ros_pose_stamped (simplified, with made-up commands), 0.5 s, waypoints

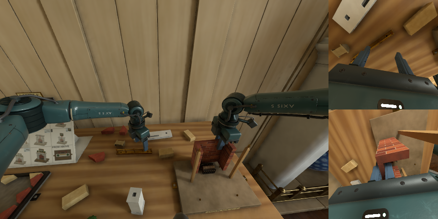R 471 -182 154, 1 -1 -100, -98 -22 -1, 10. L 488 177 91, 1 -1 -100, -63 -78 0, 68. Base. Camera 119 11 536, 85 11 -52, 13 -99 0
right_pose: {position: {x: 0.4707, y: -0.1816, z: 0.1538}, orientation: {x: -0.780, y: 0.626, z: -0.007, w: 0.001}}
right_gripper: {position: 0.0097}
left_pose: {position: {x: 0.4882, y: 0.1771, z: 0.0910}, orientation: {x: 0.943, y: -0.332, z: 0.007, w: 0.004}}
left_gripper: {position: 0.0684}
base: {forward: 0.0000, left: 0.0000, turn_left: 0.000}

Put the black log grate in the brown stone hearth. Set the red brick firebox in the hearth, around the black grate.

right_pose: {position: {x: 0.4702, y: -0.1810, z: 0.1472}, orientation: {x: -0.780, y: 0.626, z: -0.007, w: 0.001}}
right_gripper: {position: 0.0010}
left_pose: {position: {x: 0.4880, y: 0.1774, z: 0.0913}, orientation: {x: 0.943, y: -0.332, z: 0.007, w: 0.004}}
base: {forward: -0.0001, left: -0.0001, turn_left: 0.000}
